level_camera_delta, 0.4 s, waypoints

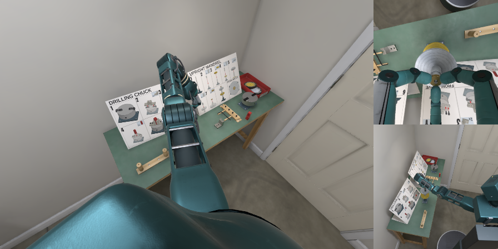R -1 562 537, 1 100 1, -99 1 12, 18, tips 0 -17 136, 15 9 136, -16 9 136. Base. Head 46 52. Camera 825, 0 79 61, 100 0 0

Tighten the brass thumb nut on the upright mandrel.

R501503500500501500523t500488500i511506501m491506501 B500500500
